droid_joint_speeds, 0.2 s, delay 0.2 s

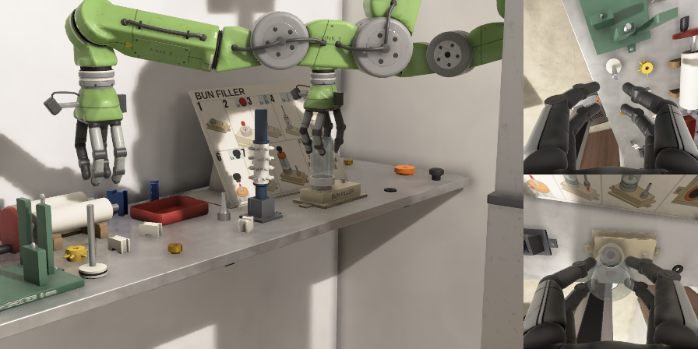R joints -9 -31 91 41 135 126 -126, 462 -137 135, 0 -1 -100, 0 -100 1, 41, tips 19 -28 146, 18 29 147, -18 28 146, -18 -28 146. L joints 42 13 69 20 135 127 -109, 466 544 182, 0 0 -100, 93 -38 0, 32, tips 18 24 146, 18 -24 147, -18 -24 147, -18 24 147. Torso joints 834. Base. Camera -594 1458 466, 60 -77 -20, -79 -61 0

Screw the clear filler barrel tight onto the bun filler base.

[0.00, 0.02, 0.00, -0.01, 0.00, 0.00, 0.00, 0.79, 0.000, 0.000, 0.000, 0.000, 0.000, 0.000, 0.000, 0.000, 0.000, 0.000, 0.000, 0.000, 0.00, 0.01, -0.01, 0.00, 0.00, 0.00, 0.00, 0.75, 0.000, 0.000, 0.000, 0.000, 0.000, 0.000, 0.000, 0.000, 0.000, 0.000, 0.000, 0.000, -0.001, 0.000, 0.000, 0.00]
